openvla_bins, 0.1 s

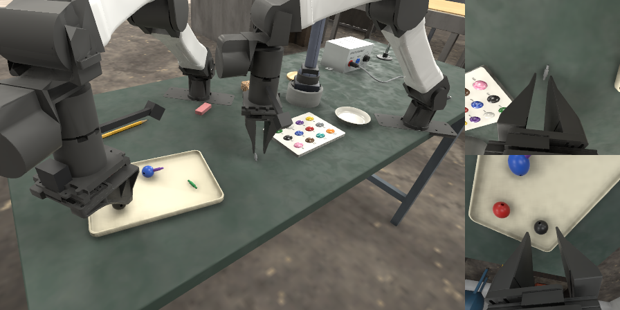R -183 60 448, -9 80 59, 92 30 -27, 39. L 56 -15 591, -5 80 60, -100 -3 -5, 19. Camera 375, 6 -79 -61

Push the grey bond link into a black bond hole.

127 132 130 129 128 126 134 128 131 130 129 128 129 66
